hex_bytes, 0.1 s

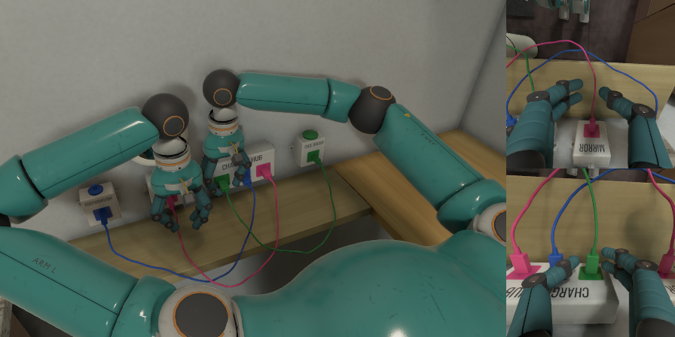R -70 546 642, -2 100 -1, -88 -3 -47, 31, tips 0 -25 145, 12 24 147, -12 23 147. L -141 523 503, 0 100 0, -92 0 -39, 23, tips 0 21 145, 12 -19 146, -12 -20 146. Base. Camera 641, -1 62 79, 100 1 0

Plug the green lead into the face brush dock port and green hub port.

800800800800800800BCA8008008008007DB8008007F17FC800800800800800800D1B800800800800800800800800800800800800
